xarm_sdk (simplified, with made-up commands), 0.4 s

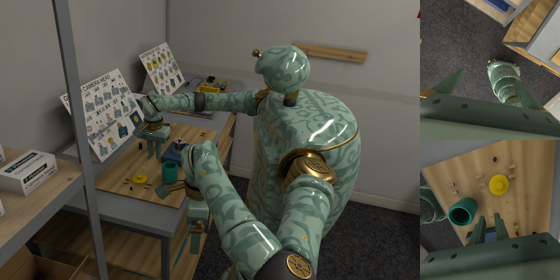R 504 -148 962, -2 -1 -100, 96 -29 -1, 20. L 341 271 1021, 0 0 -100, -1 -100 0, 110. Base. Camera 359 801 1586, -5 -87 -50, -100 2 8
right.set_servo_cartesian([504.2, -148.2, 962.2, -179.2, 0.7, 72.9])
right.set_gripper_position(154)
left.set_servo_cartesian([341.0, 270.6, 1021.4, 179.9, -0.3, -0.5])
left.set_gripper_position(850)
base.move(0.0, 0.0, 0.0)

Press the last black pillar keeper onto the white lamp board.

right.set_servo_cartesian([561.1, -67.5, 932.2, -179.8, 0.4, 72.9])
right.set_gripper_position(177)
left.set_servo_cartesian([341.0, 270.6, 1021.3, 179.9, -0.2, -0.5])
base.move(0.0, 0.1, 0.0)
